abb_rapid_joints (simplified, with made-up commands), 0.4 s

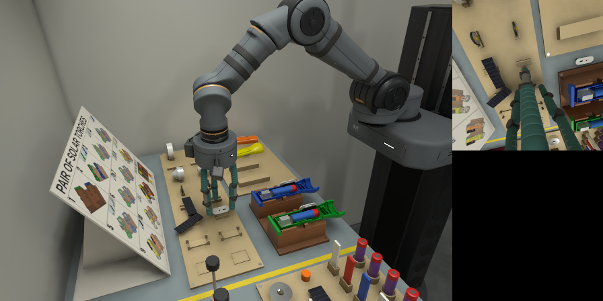R joints -28 30 44 88 -19 56 47, 622 43 836, 0 -6 -100, -87 -48 2, 54. Torso joints 702. Base. Camera 768 640 1324, -25 -84 -48, -95 31 -6
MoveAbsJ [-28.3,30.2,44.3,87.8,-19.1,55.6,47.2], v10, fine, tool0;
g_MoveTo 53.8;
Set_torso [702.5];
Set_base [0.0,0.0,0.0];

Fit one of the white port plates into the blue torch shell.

MoveAbsJ [-30.7,30.2,36.3,91.5,-24.4,61.5,49.7], v150, fine, tool0;
g_MoveTo 48.7;
